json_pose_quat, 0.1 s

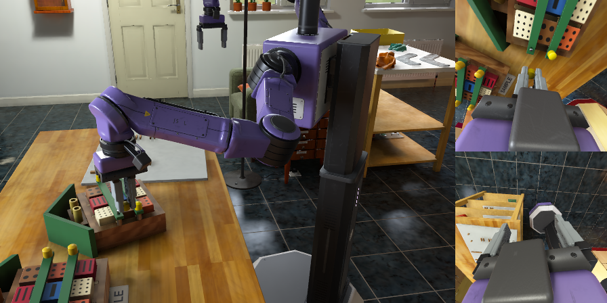R 529 -247 277, 0 0 -100, -62 -79 0, 94. L 205 702 127, 0 0 -100, -50 -86 0, 15. Base. Camera -332 1261 596, 42 -80 -42, -89 -46 0
{"right": {"position": [0.529, -0.247, 0.277], "rotation": [0.001, -0.945, 0.327, 0.001], "gripper": 0.094}, "left": {"position": [0.205, 0.702, 0.127], "rotation": [0.001, -0.965, 0.260, 0.001], "gripper": 0.015}, "base": [0.000, 0.000, 0.000]}

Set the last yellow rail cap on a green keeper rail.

{"right": {"position": [0.528, -0.246, 0.278]}, "left": {"rotation": [0.001, -0.966, 0.260, 0.000], "gripper": 0.000}, "base": [0.000, 0.000, -0.056]}
